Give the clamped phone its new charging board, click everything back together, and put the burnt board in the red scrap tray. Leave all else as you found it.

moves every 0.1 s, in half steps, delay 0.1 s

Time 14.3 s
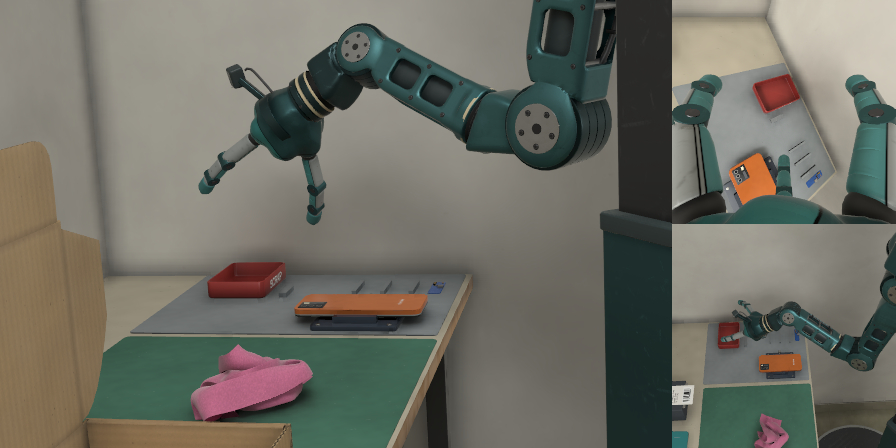C511 R473551617465565567588498548148t500416653i573542653m427542653e557531546

hold
B495500500
B483500500
B471500500
B467500500
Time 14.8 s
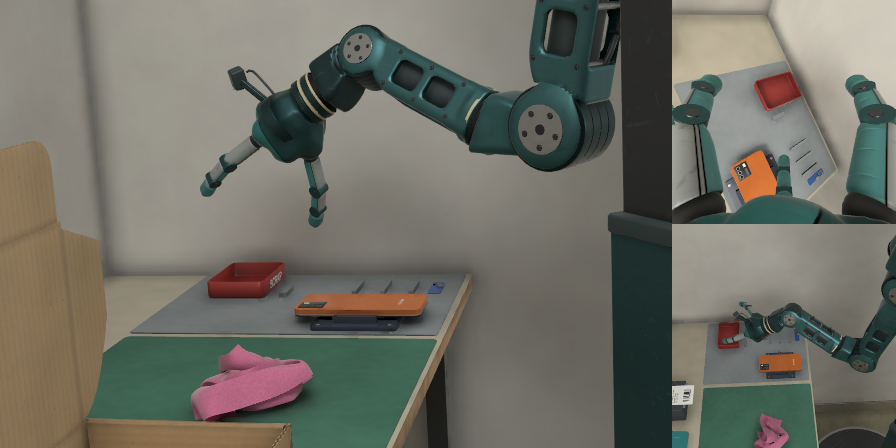C511 R475552613465566567588498548148t500416653i573542653m427542653e560531540

B475500500
hold
hold
hold
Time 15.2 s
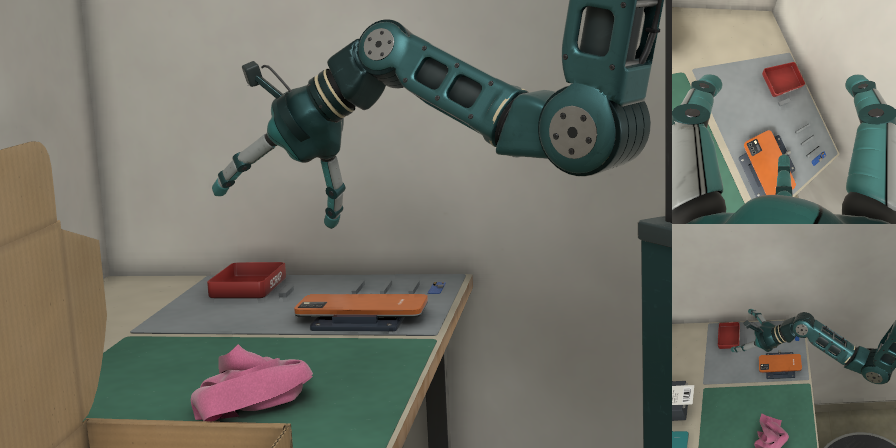C511 R479550604465565568588497548148t500416653i573542653m427542653e562531534

hold
hold
hold
hold
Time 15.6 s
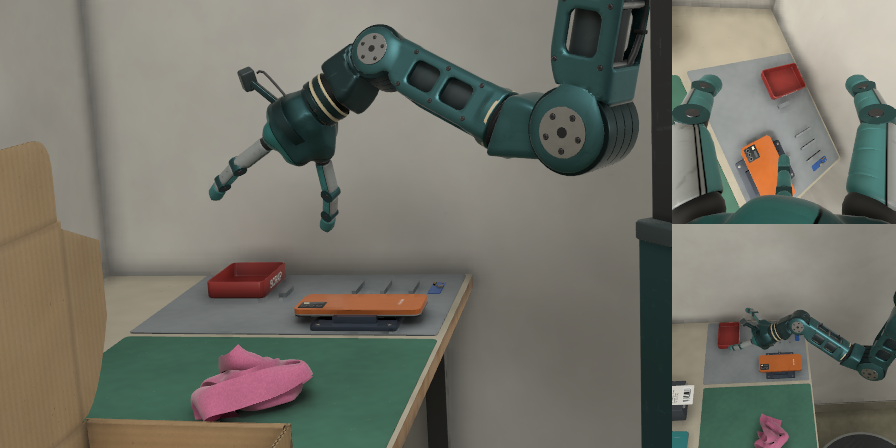C511 R478551606465565567588498548148t500416653i573542653m427542653e562531535

hold
hold
hold
R502504499494504502500t500502500i499499500m501499500
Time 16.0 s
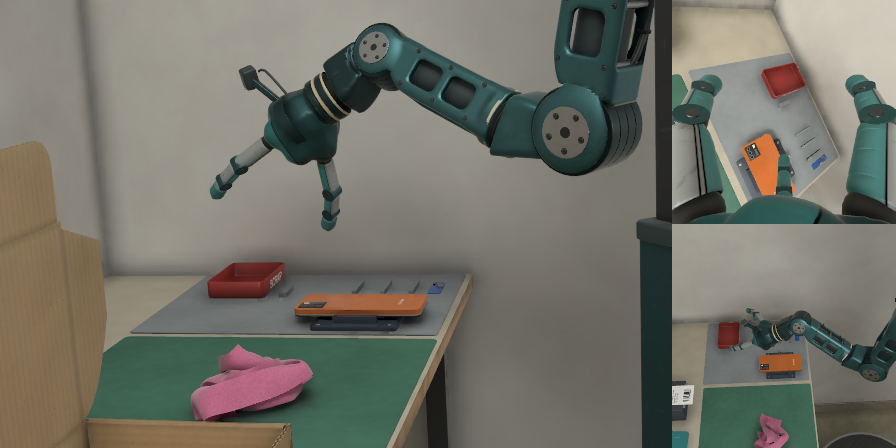C511 R478551606465566567588498548148t500416653i573542653m427542653e562531535

R507506496487508506500t500507500i494497500m506497500
R510512497478512510500t500512500i490494500m510494500
R511516501472514512500t500511500i490494500m510494500
R511518501470516513500t500509500i491495500m509495500
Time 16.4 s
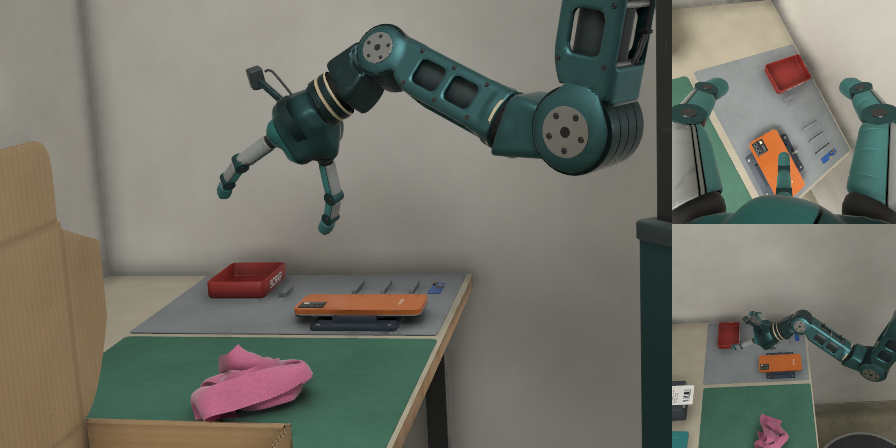C511 R480553605466573560591510540130t500427653i563537653m437537653e563531535

R508516500470516513500t500506500i491495500m509495500
R509516495468516513500t500504500i491495500m509495500
R509512495468516513500t500505500i491495500m509495500
R509510495470516513500t500506500i497498500m503498500
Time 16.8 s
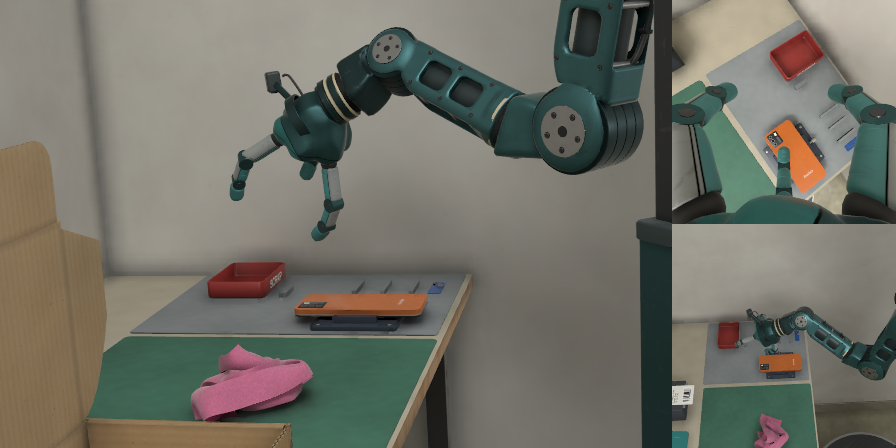C511 R482557604465581546593526525110t500434653i553531653m447531653e563531536

R507510496470516513500t500508500i497498500m503498500
R505508495468514513500t500508500i497498500m503498500
R505506495468516513500t500506500i486492499m514492499
R505504495469516515500t500498500i499499500m501499500
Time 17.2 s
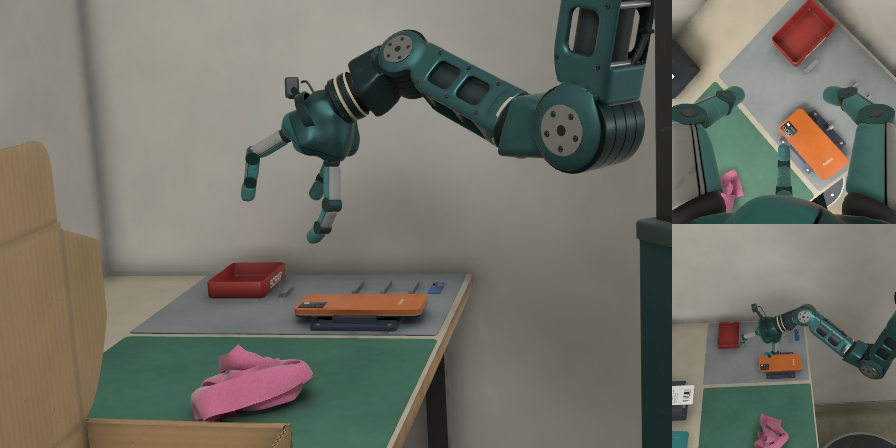C511 R483559603461587531592539507096t500443653i548528653m452528653e563531537

R505504495469516515500t500501500i501500500m499500500
R505500495471514515500
R503498495472512512500
R501498496478510510500
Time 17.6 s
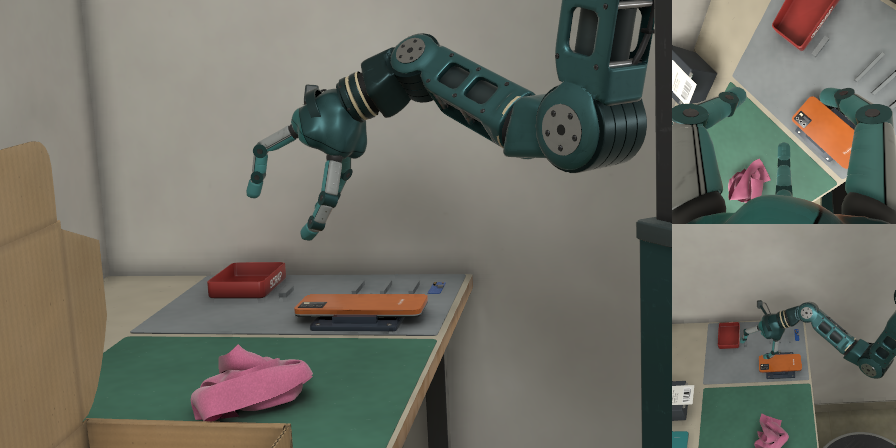C511 R484559601454587516587548487096t500443653i548528653m452528653e564531538

R501498498483508507500
R501500498491504505500
R500500500
hold
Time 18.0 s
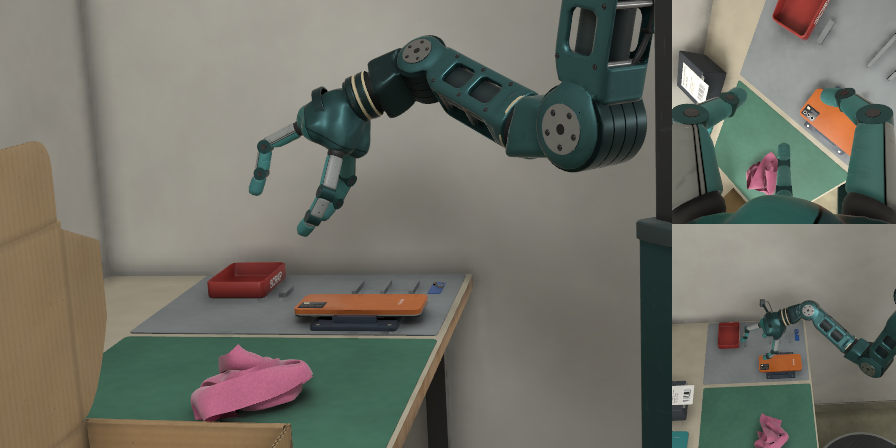C511 R484559600451587511584550480096t500444653i549528653m451528653e564531538

hold
R500504500
R500516500e500516500
R500532500e500534500
R500546500e500544500
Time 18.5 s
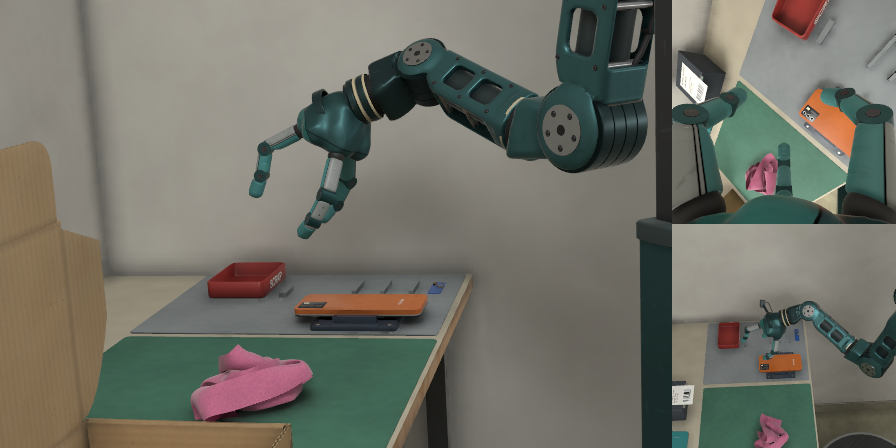C511 R484562601451587511584550480096t500444653i549528653m451528653e564535538

R500552500e501544498
R500550500e499542498
R500542500e500542500
R500540500e500542500
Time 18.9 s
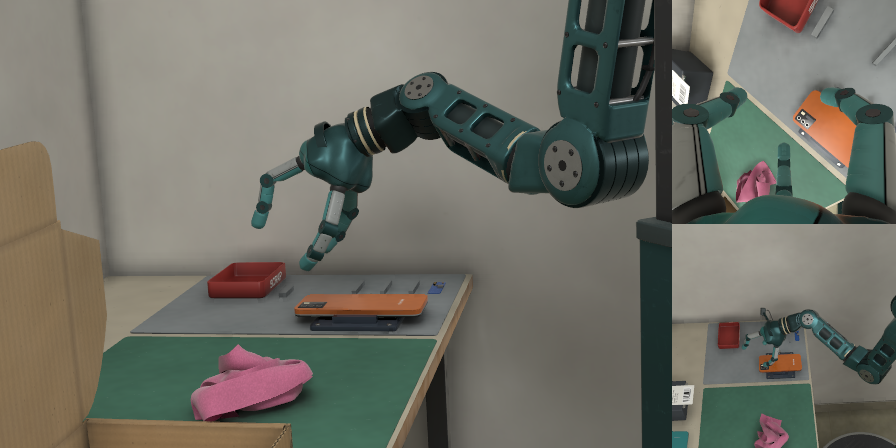C511 R484572601451586511584550480096t500444653i549528653m451528653e564544538

R500538500e500542500
R500528500e499540502
R500512500
hold
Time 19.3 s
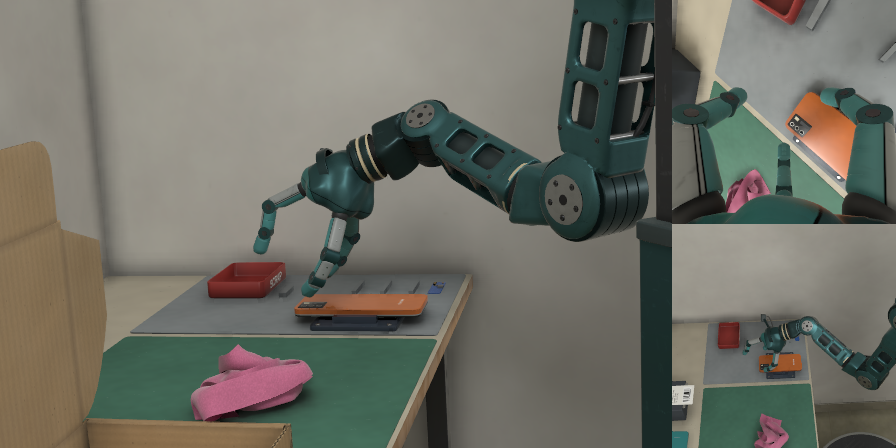C511 R484579601451587511584550480096t500444653i549528653m451528653e564551538

hold
hold
hold
R500518500
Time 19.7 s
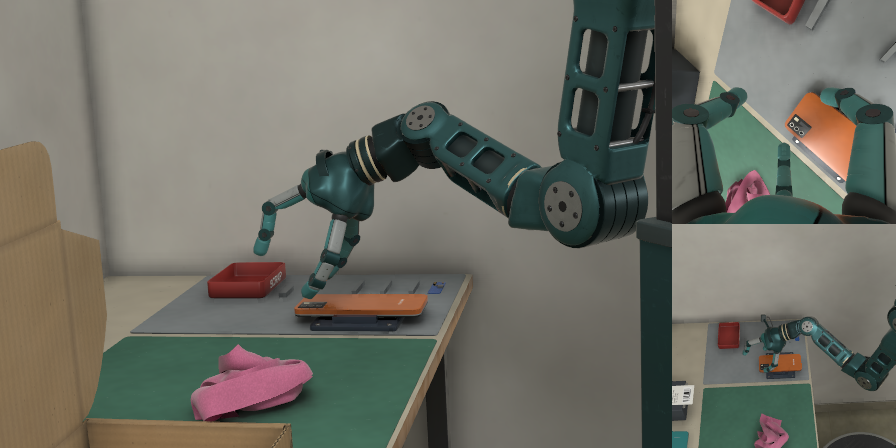C511 R484579601451587511584550481096t500444653i549528653m451528653e564551538

R502534499
R501540498
R501536498
R500524500
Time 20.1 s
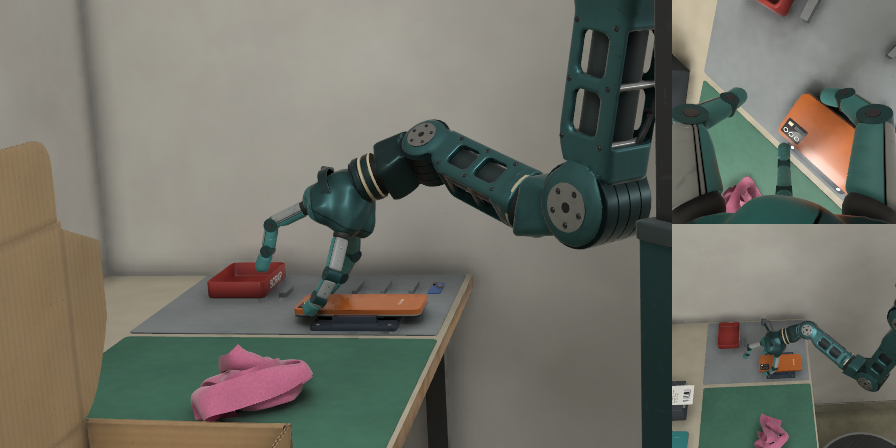C511 R484586600451587511584550481096t500444653i549528653m451528653e565551537

hold
hold
Rt500502500i498499500m502499500
Rt500508500i493496500m507496500
Rt500511500i490494500m510494500
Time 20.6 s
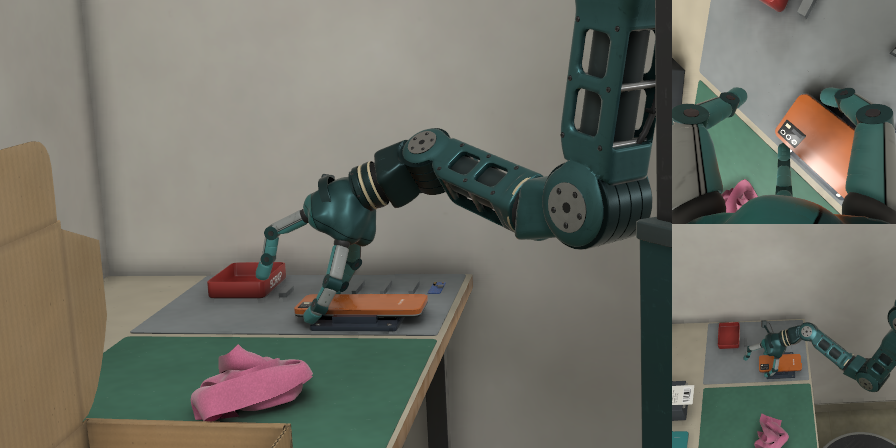C511 R484587600451586511584550480095t500444653i548528653m451528652e565551537

R500502500t500511500i490494500m510494500
Rt500512500i501500500m499500500
Rt500503499i495497499m505497499
Rt500513496i478487495m522487495
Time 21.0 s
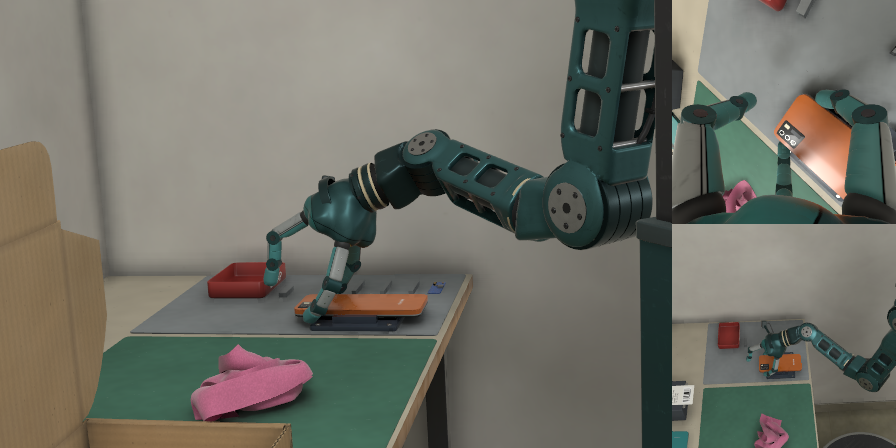C511 R484587600451587511584550480080t500459653i544526653m455526653e565551537

Rt500525490i460477484m540477485
Rt500536484i449470472m551471473
Rt500526488
Rt500510495i450471473
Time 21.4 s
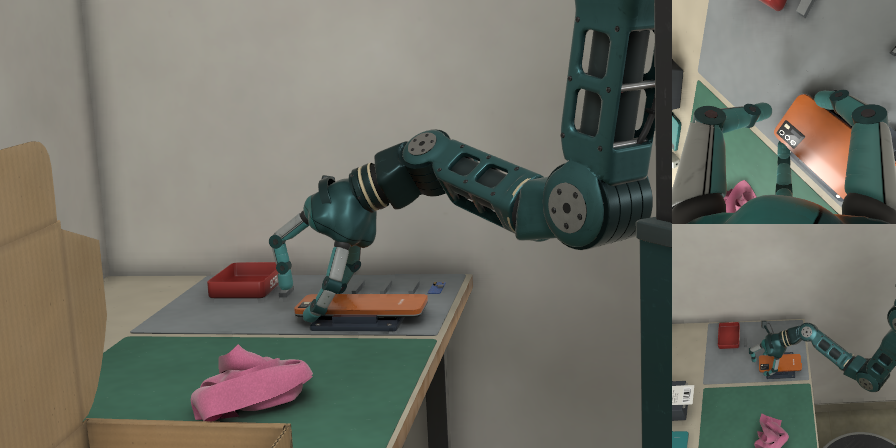C511 R484587600451587511584550480056t500488641i542524652m458524652e565551537

Rt500496503i451472474m549472474
Rt500492506i453473477m547473477
Rt500493505i455474479m545474479
Rt500497502
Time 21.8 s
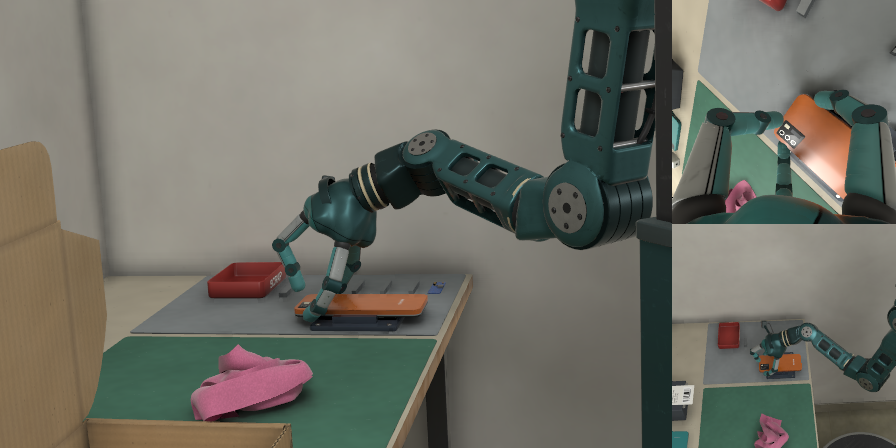C511 R484587600451587511584550480057t500487642i542524652m458524652e565551537

Rm544474480
Rt500501499
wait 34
R500496500
R500494500
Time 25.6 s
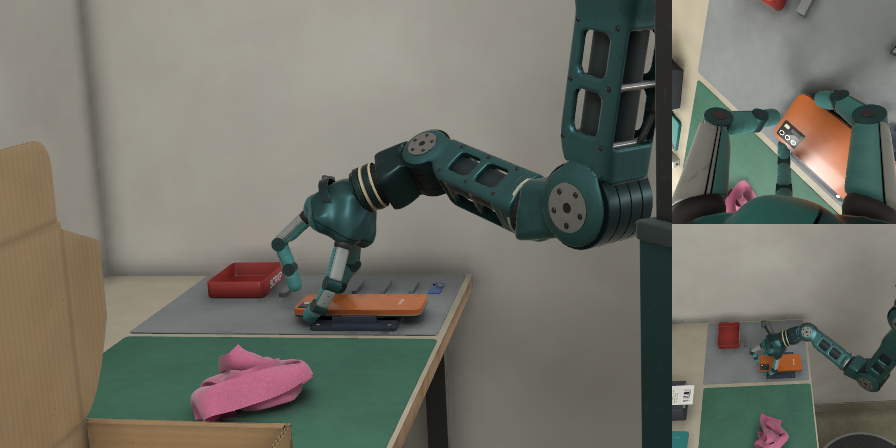C511 R484587600451586511584550481057t500486643i542524652m458524652e565551537

R500494500
R500494500
R500494500
R500496500
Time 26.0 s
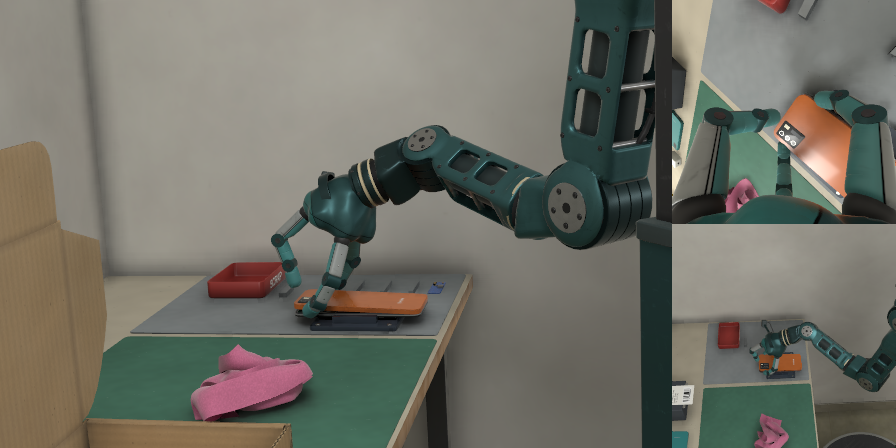C511 R484586600451586511584550480057t500486643i542524652m458524652e565551537

R500496500
R500494500
R500492500
R500492500
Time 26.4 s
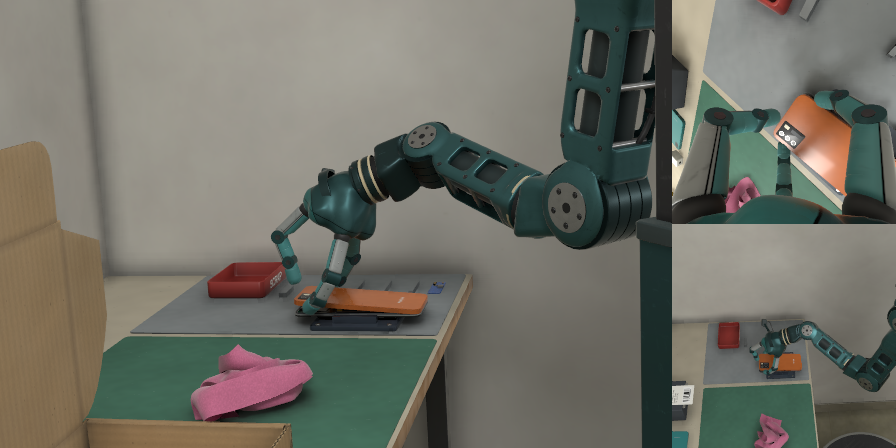C511 R484584600451586511584550480057t500486643i542524652m458524652e565551537

R500484500
R500476500
R498470501
R496470501
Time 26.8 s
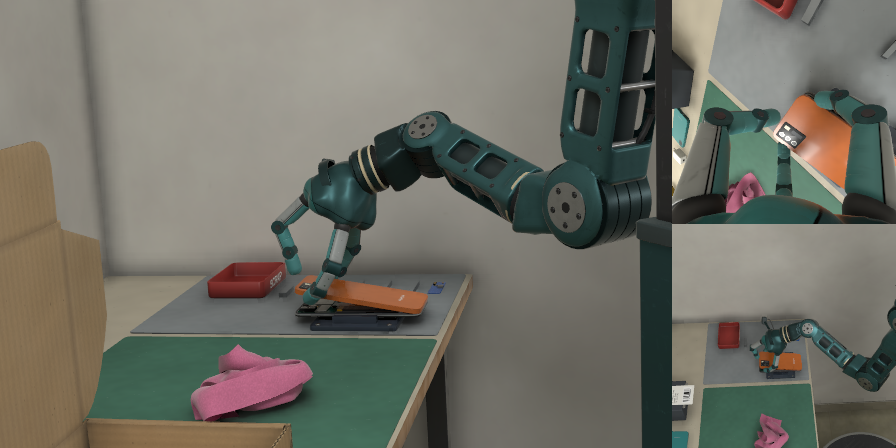C511 R484580600451587511584550480057t500486643i542524652m458524652e565551537

R496480501
hold
R496502499499500498500
hold
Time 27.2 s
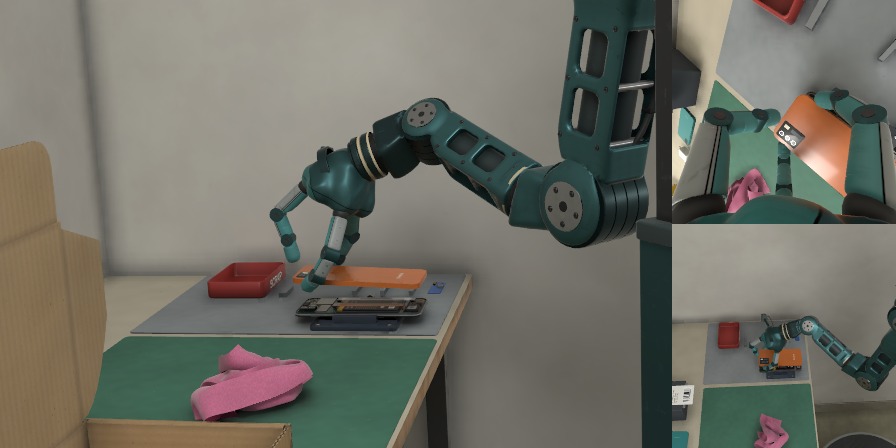C511 R484578600451587511584550480057t500486643i542524652m458524652e564551538

hold
hold
hold
R500500500
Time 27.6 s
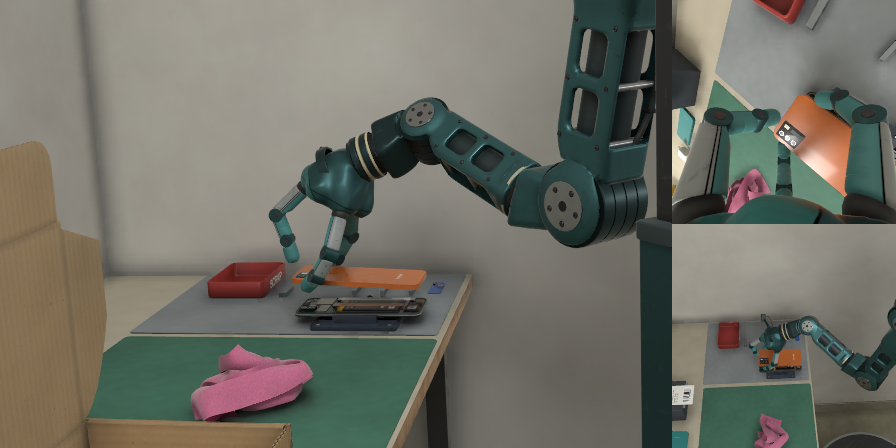C511 R484578600452587511585550480057t500486643i542524652m458524652e564551538

hold
hold
hold
hold
hold
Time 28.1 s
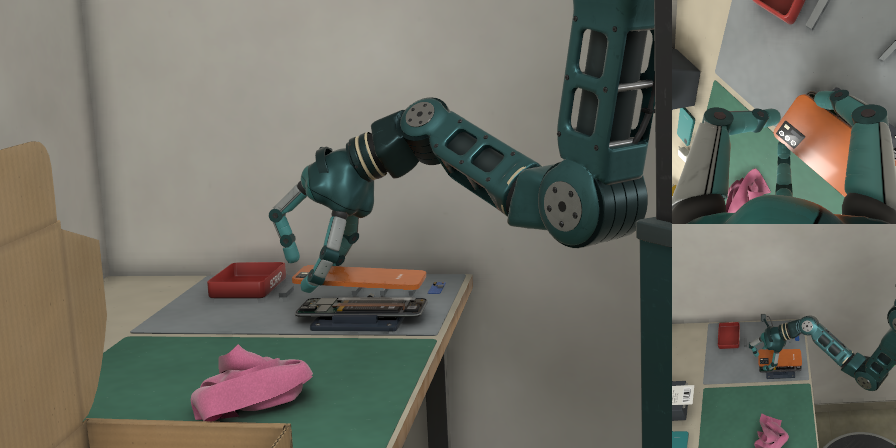C511 R484578600452587511585550480057t500486643i542524652m458524652e564551538

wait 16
R502500522
R503500547
R504502574
R506504594499500498500
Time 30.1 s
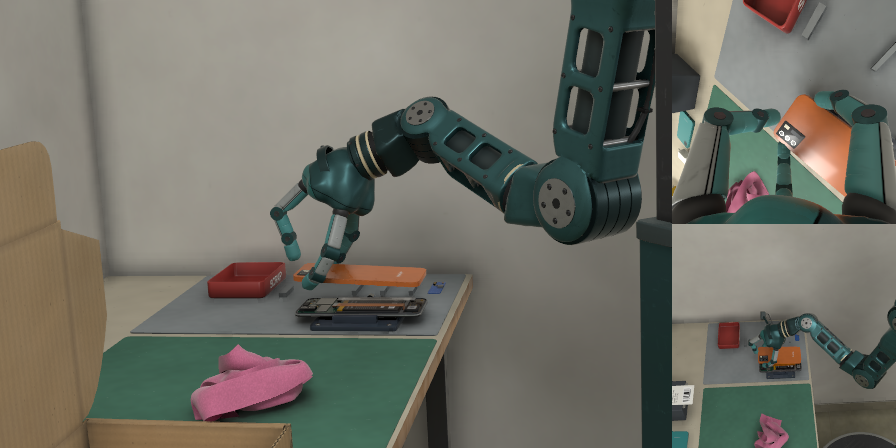C511 R484578607451587511584550480057t500486643i542524652m458524652e561550544

R508504606
R508506606
R507524590501500498500
R505542569
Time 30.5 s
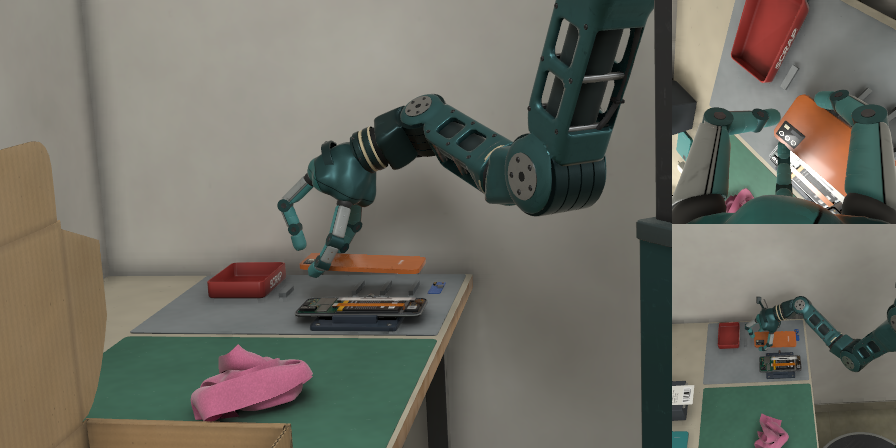C511 R486579629452587511585549480057t500486643i542524652m458524652e556543561

R505546540
R502538514
R500524500
hold
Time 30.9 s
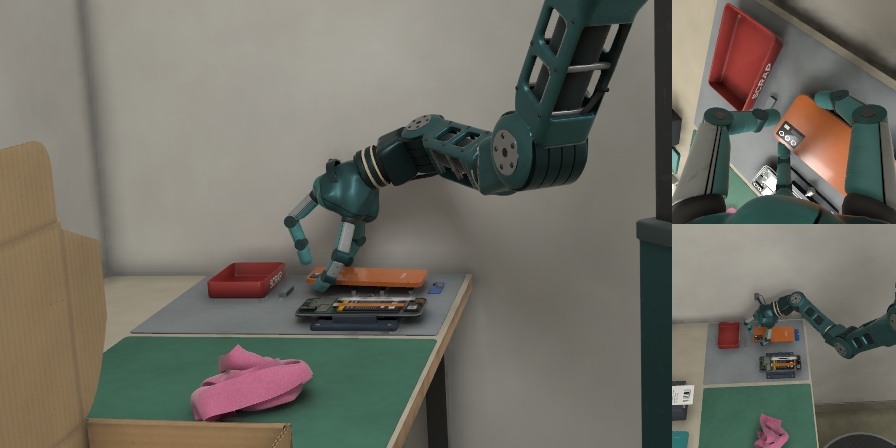C511 R487588636453588511585548481057t500486643i542524652m458524652e555540566

hold
hold
hold
hold
hold
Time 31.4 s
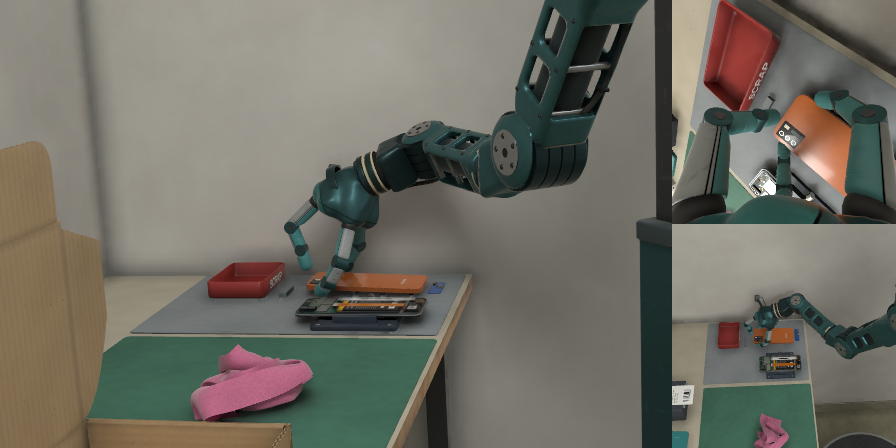C511 R486589636453588511585548481057t500486643i542524652m458524652e555540566

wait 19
Rt500494503i461478485m539478485
Rt500477508i481489496m519489496
Rt500462509i501501500m499501500
Rt500464506i507504500m494504500
Rt500477502i507504500m493504500
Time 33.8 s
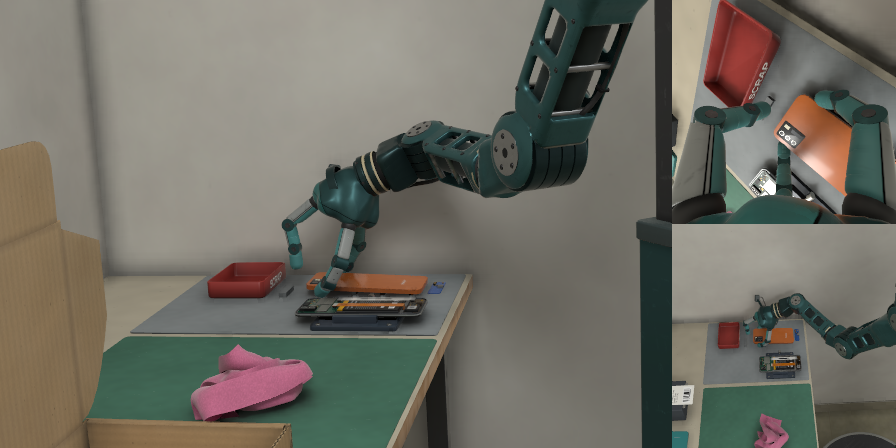C511 R486589636453588511585548481078t500459652i544525652m456525652e555540566

Ri506504500m493504500
Ri505503500m494504500
hold
hold
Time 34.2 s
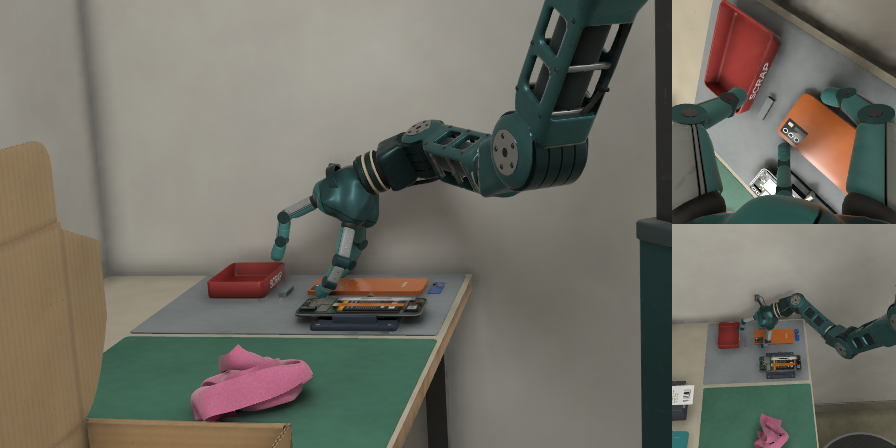C511 R486588636453588511585548481098t500444652i550529652m451528652e555540566

Rm496503500
hold
Rm496502501
Ri501501501
R502498499
R499492498i498499500
R499482498
R501470498m502499499
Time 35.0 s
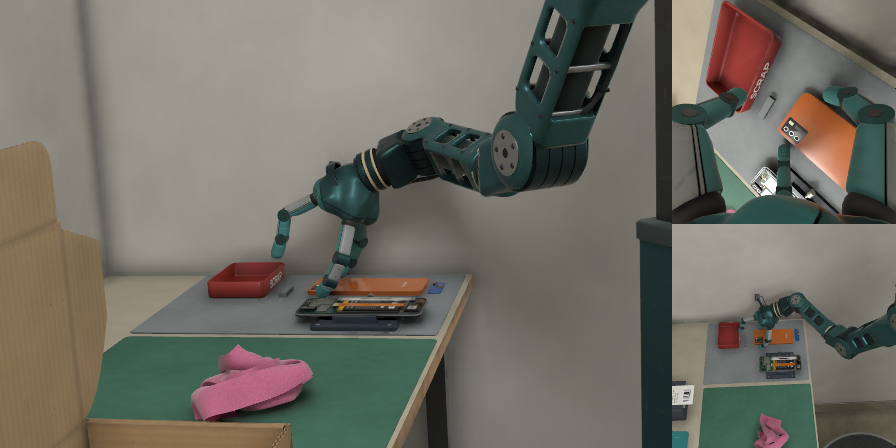C511 R486587636453588511585548481100t500444652i550529653m448530653e555541565

R509468489
R519470478499500498500t500501500i499499500m500500499
R528482467t500506500i494497500m503498500
R532492460499500496500t500511500i489494500m508496500
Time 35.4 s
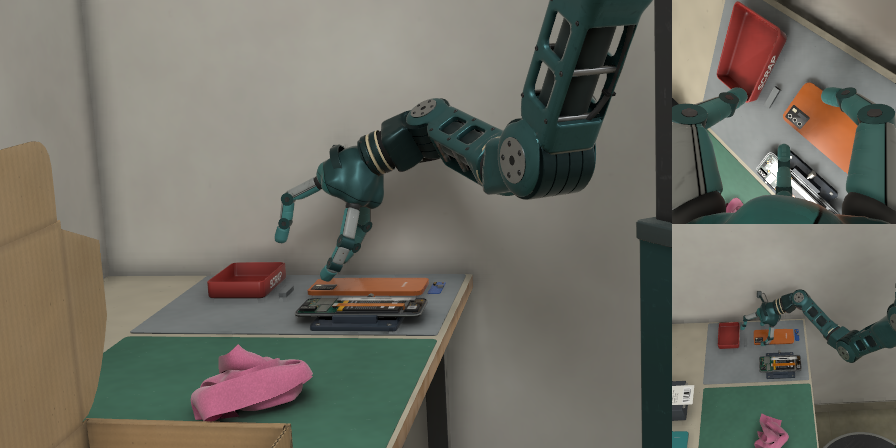C511 R490581631454588511586547480096t500445652i548528652m450529652e558543561

R535502455497500497500t500511500i489494500m511494500
R535502457497500497500t500511500i490494500m511494500
R535504457498500494500t500511500i490494500m510494500
R535504457t500511500i490494500m510494500
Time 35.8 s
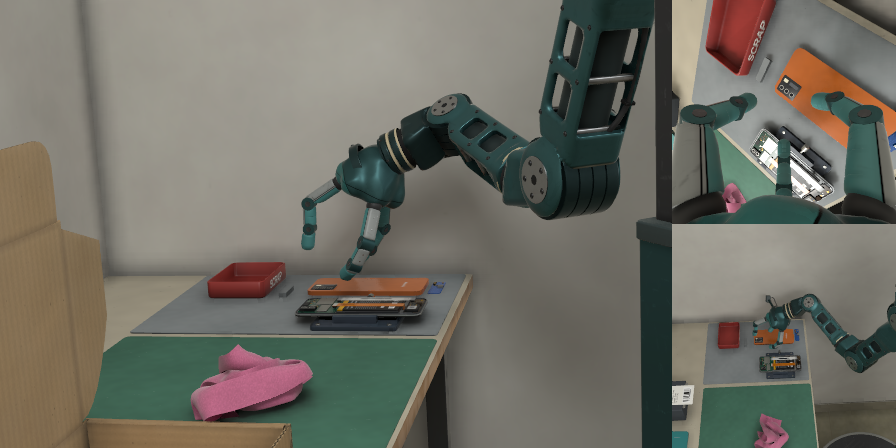C511 R498581622457590510587545480068t500459652i536521652m461522652e562548552

R535504457499500496500t500512500i490494500m510494500
R533502455499500496500t500512500i490494500m510494500
R533502457498500494500t500512500i490494500m510494500
R535504457t500512500i490494500m510494500
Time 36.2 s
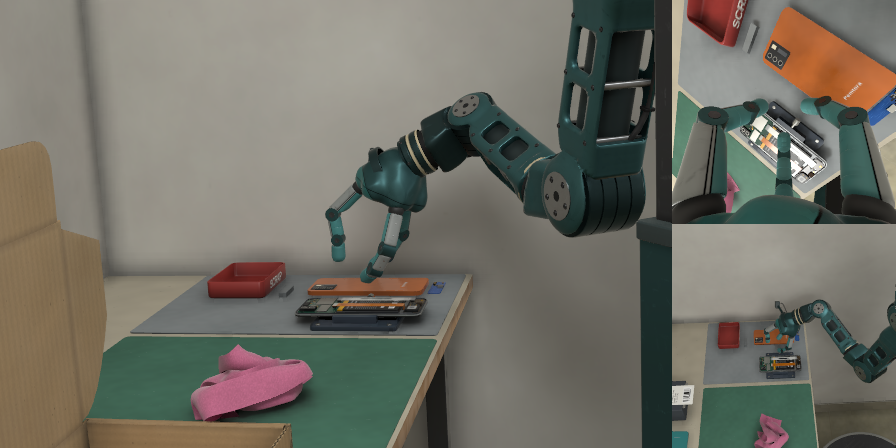C511 R505582612459591510588542479041t500474652i524514653m473516652e567551542

R535504457497500497500t500512500i489494500m510494500
R535504457497500497500t500505500i493496500m510494500
R534504459498500494500t500505500i495497500m509495500
R532506460i497498500m505497500
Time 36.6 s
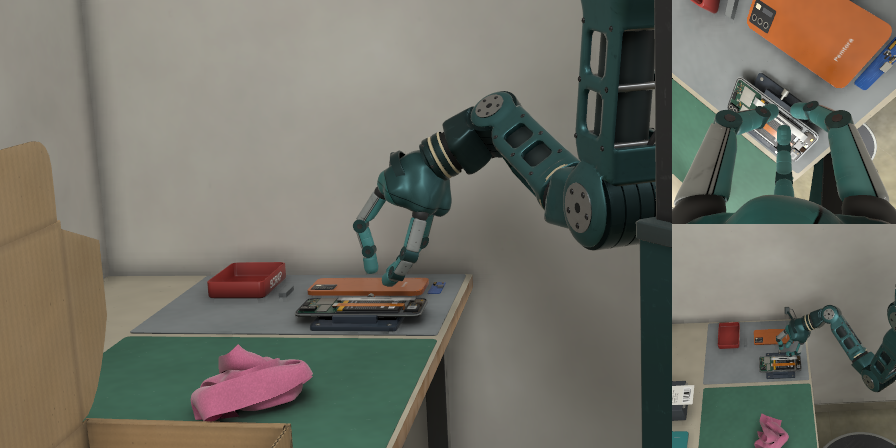C511 R513582603462592509590539479018t500483652i515509653m484509653e570552533

R526510466499500496500t500501499i498499499m502499499
R518516476t500508497i489494495m509495495
R511518487t500501500i499499500m501499500
R505516495t500500501
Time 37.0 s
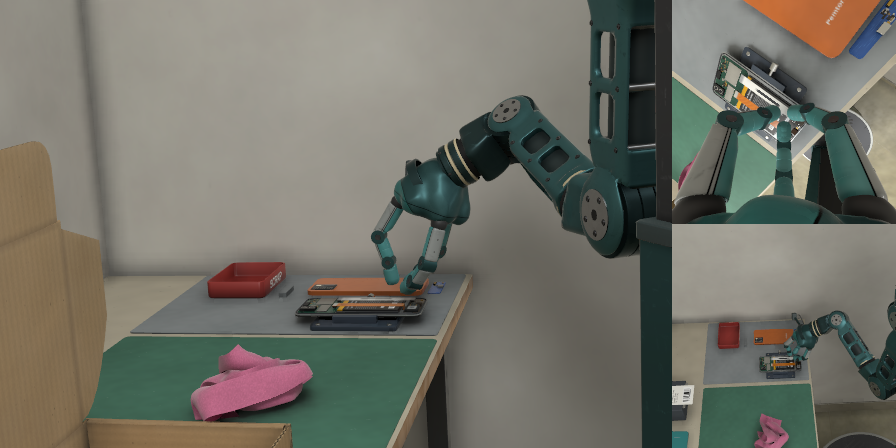C511 R517585598463593509590538478004t500489651i508505650m491505650e573552527

R502510499
Rt500498501
R500502500
hold
hold
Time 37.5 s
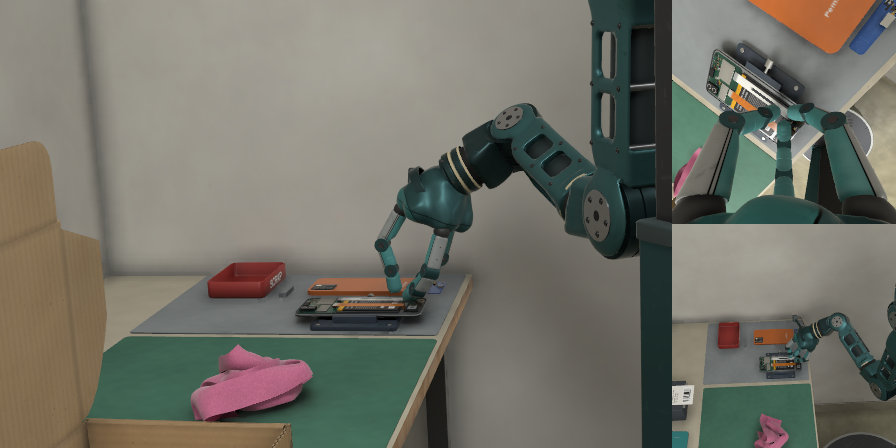C511 R517587597464593509590537478011t500486653i512507653m488507652e573552526

R498502501
R497504503500498500500
R499504502
hold
R500502500
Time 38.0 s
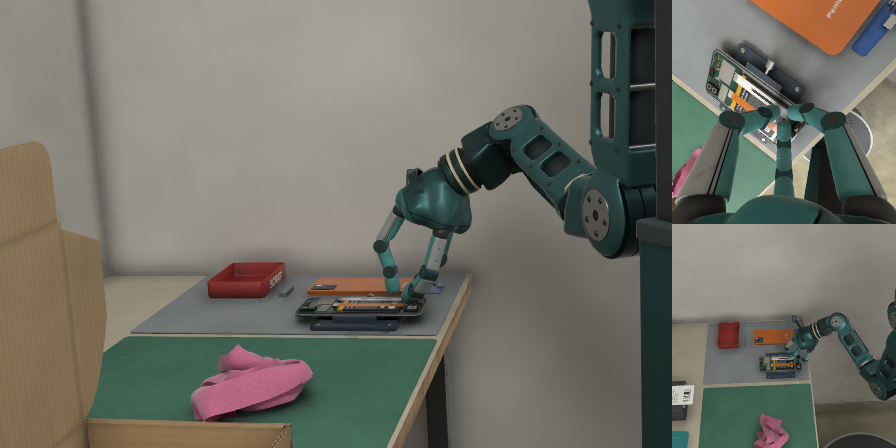C511 R517587598463593508590538479011t500486653i512507652m488507652e572552527

Rt500504500i497498500m503498500
Rt500505500i496498500m504498500
Rt500506500i496498500
Rt500505500i495497500m504498500
Rt500505500i495497500m504498500
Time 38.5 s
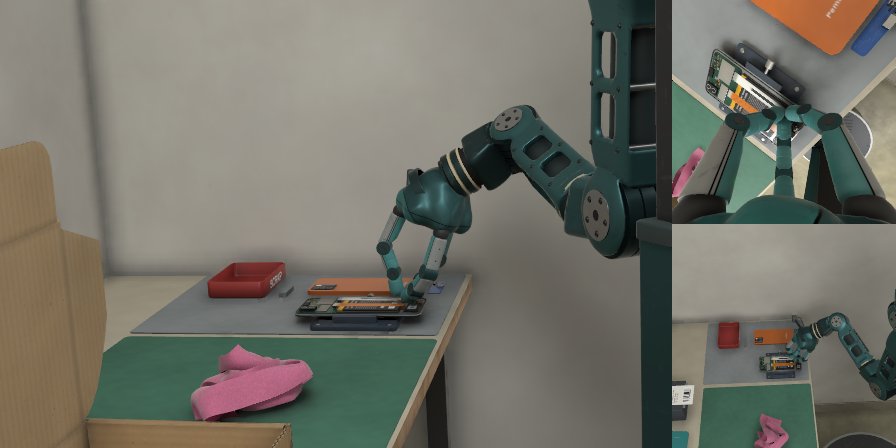C511 R517587598463593508590538479003t500492653i509505653m491505653e572552527

Ri494497499m505497500
Rt500502499i497498498m503498499
Rt500506497i492496496m506497497
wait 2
R498502501
R498498501
R498496501
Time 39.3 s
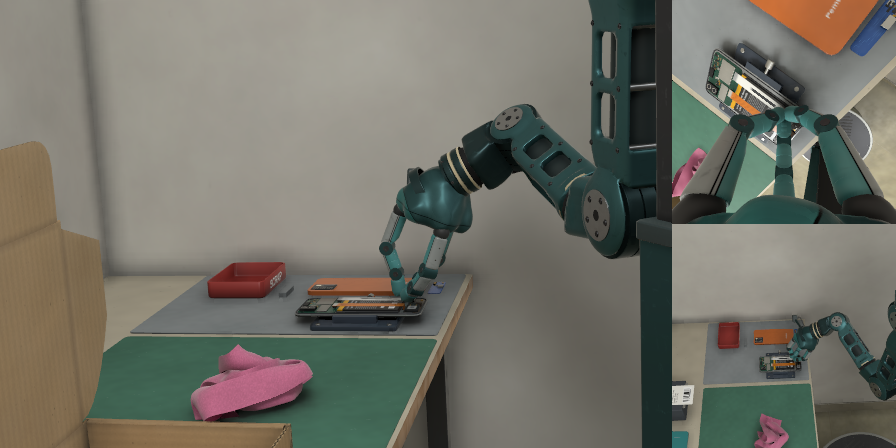C511 R517587598464593508590537479000t500494653i507504653m492505653e572552527

R498494501
hold
R498494501t500505498
R499496498
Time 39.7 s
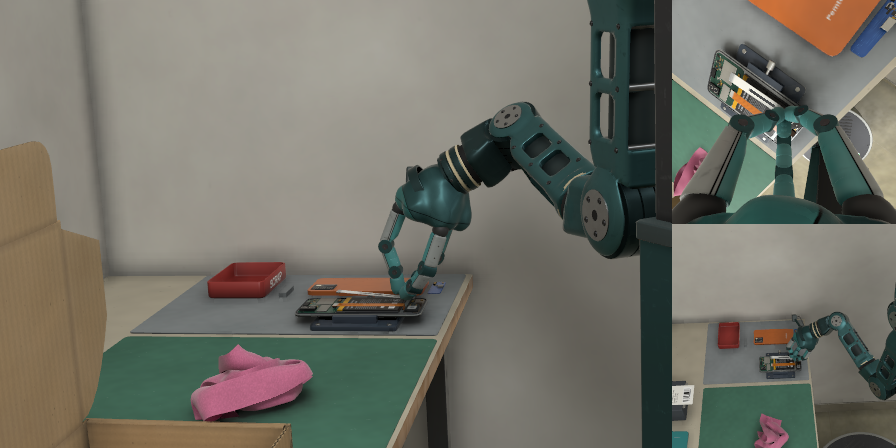C511 R517586598464593508590537479000t500493653i507504654m492504653e572552527

R500496500i494497496
R500496500
Rt500504497
R500496500i494497497
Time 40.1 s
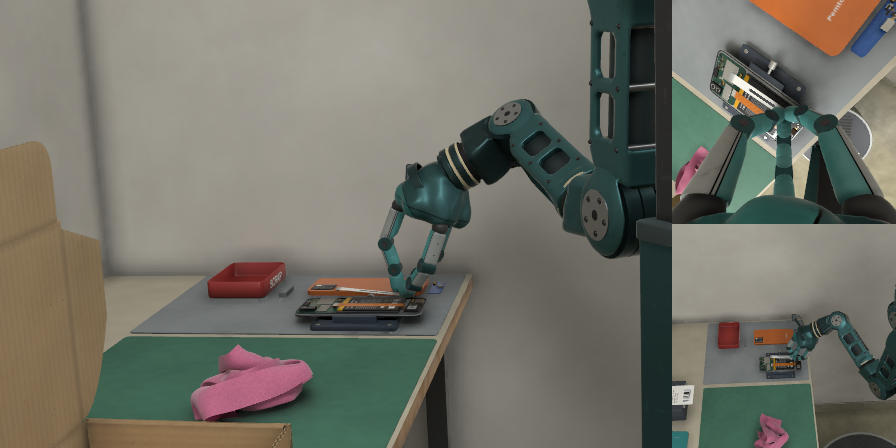C511 R517585598463593508590537479000t500493653i507504653m492504653e572552527

R500496500
R500492500499500498500
R498488501498500494500
R498484501497500490500
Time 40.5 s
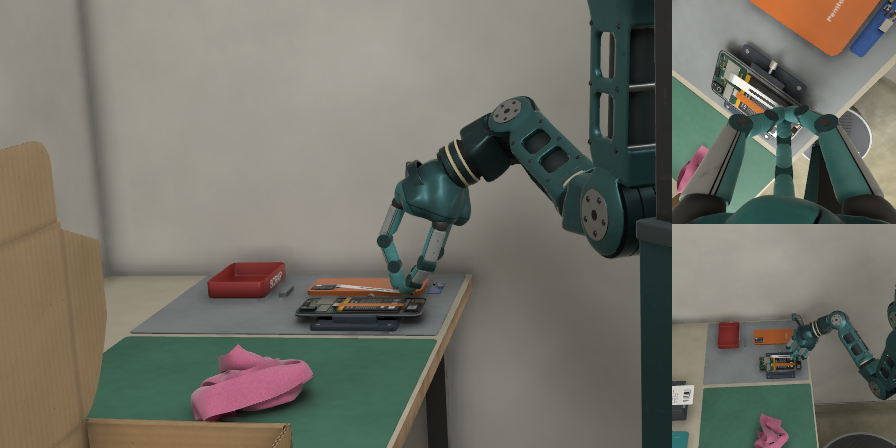C511 R517584598464593508591536479000t500493653i507504653m493504653e572552528

R496486501498500486500i495497497
R496488501499500488500
R498490501497500490500
R500494500t500504498
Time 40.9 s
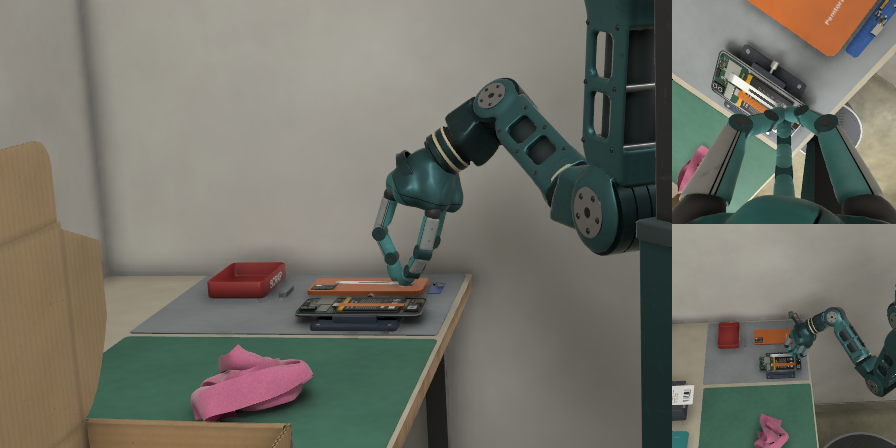C511 R516581598472596507593528479000t500493653i507504653m493504653e570552532

hold
hold
hold
hold
R493502481500498500500
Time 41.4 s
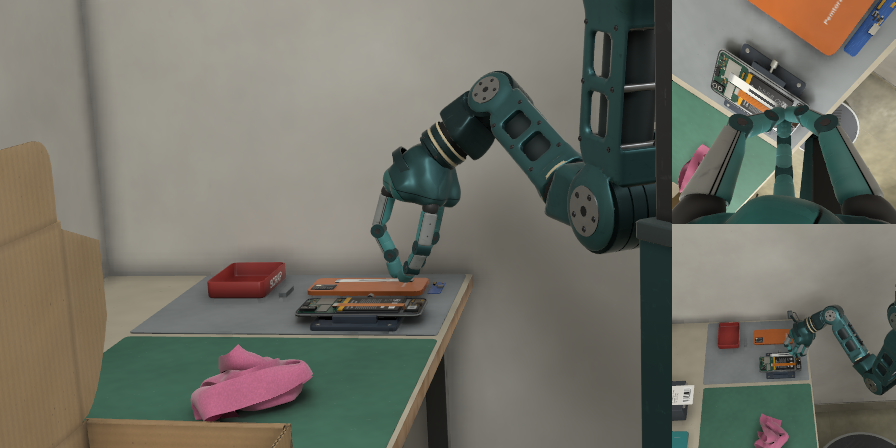C511 R516581598474596506594527478000t500493653i507504653m493504653e570552533

R482504459500496500500
R469504434500492500500
R461504415500490500500
R456506404500488500500t500503498
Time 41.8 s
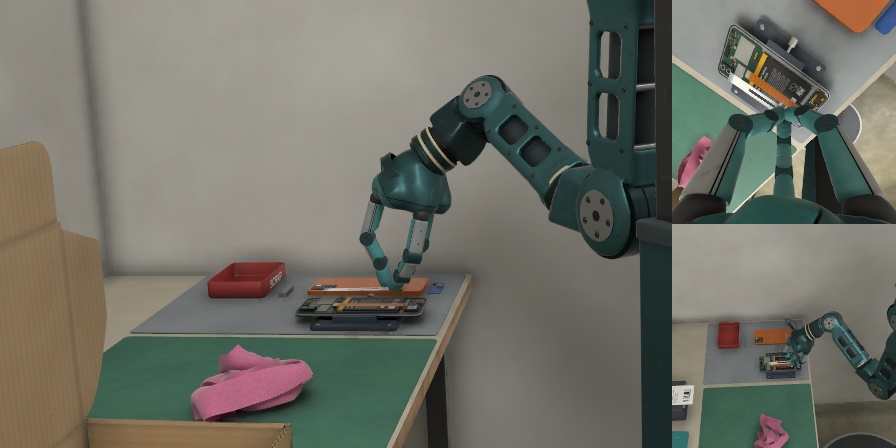C511 R510581585474596505595527483000t500493653i507504653m493504653e573552525

R456510406500488500500
R462524417501488502500i496497497
R471540434499490502500
R483546461
